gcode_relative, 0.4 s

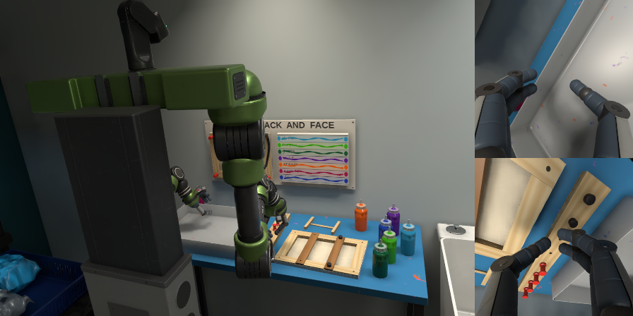R 486 -146 78, 8 15 -99, -55 83 8, 9, tips 0 -13 143, 12 13 145, -12 14 145. L 641 222 87, 72 -26 -64, -68 -44 -59, 46, tips 0 32 145, 12 -31 147, -12 -31 147. Base. Camera -713 -571 805, 87 40 -30, 39 -92 -10

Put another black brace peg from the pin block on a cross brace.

T1 G91 G1 X-7.9 Y14.8 Z-9.5 A0.4 B-0.5 C1.7 S17.1
T1 M100 (thumb) 0.0 -15.6 7.2
T1 M100 (index) 0.0 11.9 4.7
T1 M100 (middle) 0.0 11.9 4.7
T2 G91 G1 X-0.3 Y0.2 Z0.2 A0.0 B0.0 C0.0 S46.2
